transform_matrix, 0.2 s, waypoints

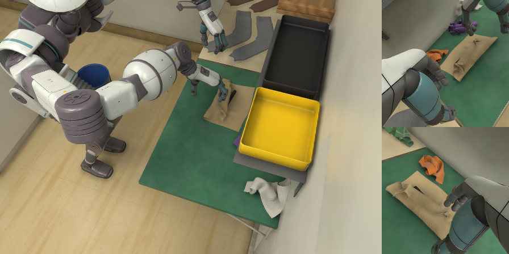R 709 24 902, 0 1 -100, 99 17 0, 88, tips 21 4 153, 30 112 155, 6 113 155. L 651 270 937, 1 -1 -100, -90 44 -1, 49, tips 22 -23 153, 30 -93 155, 6 -93 155. Base. Camera 931 -805 1918, -19 53 -83, 95 32 -1
right matrix: -0.171 0.985 -0.003 0.709 0.985 0.171 0.010 0.024 0.010 -0.001 -1.000 0.902; gripper: 0.088; thumb: 0.021 0.004 0.153; index: 0.030 0.112 0.155; middle: 0.006 0.113 0.155
left matrix: -0.437 -0.899 0.008 0.651 -0.899 0.437 -0.005 0.270 0.002 -0.009 -1.000 0.937; gripper: 0.049; thumb: 0.022 -0.023 0.153; index: 0.030 -0.093 0.155; middle: 0.006 -0.093 0.155
base: 0.000 0.000 0.000

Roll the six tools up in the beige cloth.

right matrix: -0.183 0.983 -0.004 0.710 0.983 0.183 0.007 0.026 0.008 -0.002 -1.000 0.901; gripper: 0.087; thumb: 0.021 0.005 0.153; index: 0.029 0.110 0.155; middle: 0.006 0.111 0.155
left matrix: -0.445 -0.896 0.006 0.652 -0.896 0.445 -0.003 0.270 0.000 -0.007 -1.000 0.937; gripper: 0.050; thumb: 0.021 -0.023 0.153; index: 0.030 -0.092 0.154; middle: 0.006 -0.093 0.154
